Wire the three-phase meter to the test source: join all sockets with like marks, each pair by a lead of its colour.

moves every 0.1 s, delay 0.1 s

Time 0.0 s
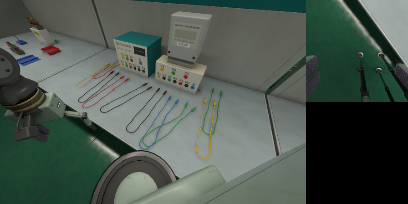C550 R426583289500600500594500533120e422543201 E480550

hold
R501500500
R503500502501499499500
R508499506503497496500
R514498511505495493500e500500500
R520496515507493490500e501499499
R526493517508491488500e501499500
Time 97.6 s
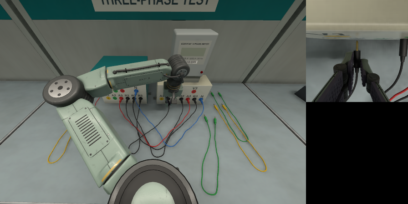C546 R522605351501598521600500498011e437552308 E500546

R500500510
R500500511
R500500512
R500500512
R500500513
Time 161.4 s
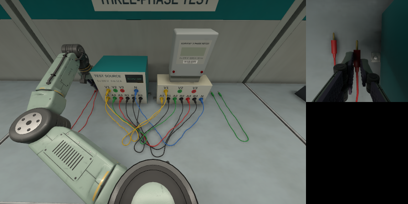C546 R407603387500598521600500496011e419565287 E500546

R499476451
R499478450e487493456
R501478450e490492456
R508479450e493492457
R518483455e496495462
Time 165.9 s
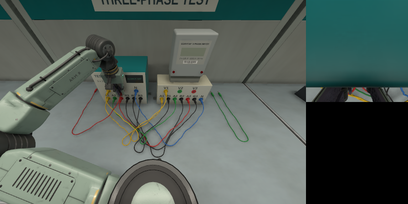C546 R455590357501598521600500497011e413557268 E500546

hold
hold
R500497499
R500491496e501494497
R496485494e501490493
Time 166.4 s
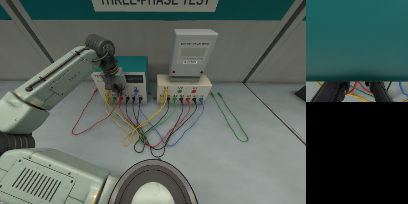C546 R455589356501598521600500497019e413556268 E500546

R490481492
R479485493500499500500
R466493496
R455499498500498500500e496505485
R449500498500497500500e496506484
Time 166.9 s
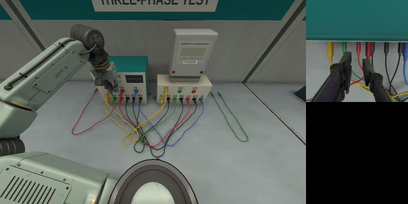C546 R447583354501598521600500498019e413555263 E500546

R447500499e497505488
R446501501500498501500e498505493
R448504507500497501500e499504501
R451507516500497501500e501502511
R457510528500497501500
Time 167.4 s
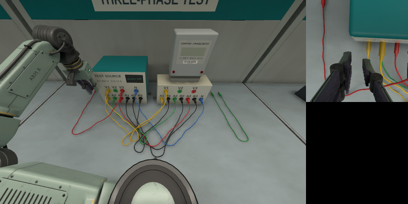C546 R419583354500598521600499503019e411558259 E500546

R465513538500497501500
R473516545500497501500
R479517548e513502545
R483516547501498501500e516500543
R485514545501497501500
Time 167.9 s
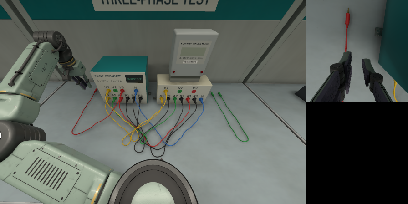C546 R401591376499598520600499507019e417559281 E500546

R487512539501497501500
R489510533
R492508525
R495505518501499501500
R498503510
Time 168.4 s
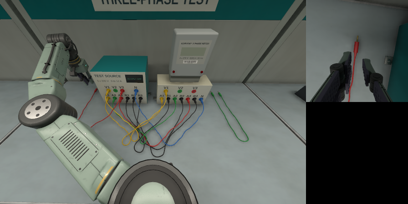C546 R395596391499598520599499510019e426560297 E500546

hold
R500500501
hold
hold
hold
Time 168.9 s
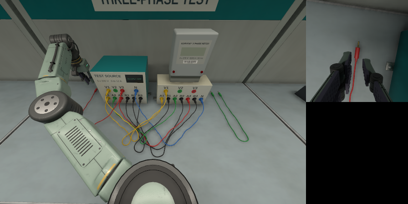C546 R395597394498598521599500511019e427560300 E500546

hold
R500500501
hold
R500500501
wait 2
R500505500500501500500
R500511500500503500500
